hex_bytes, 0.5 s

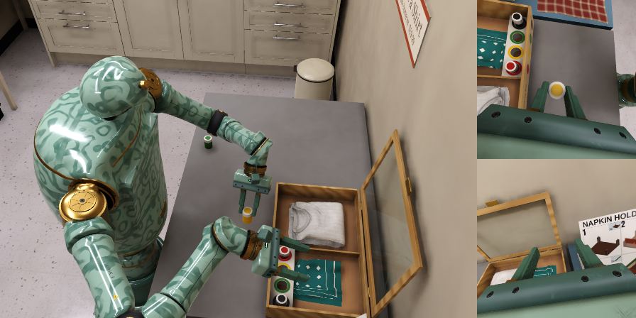R 145 939 556, 92 36 -12, -13 -1 -99, 69. L 17 1107 841, -16 85 -50, -96 -1 28, 31. Base. Camera 1261, -1 72 69, 100 1 0

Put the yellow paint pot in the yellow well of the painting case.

8008008008008008005E4AB0373A108F97F5669C09800800800
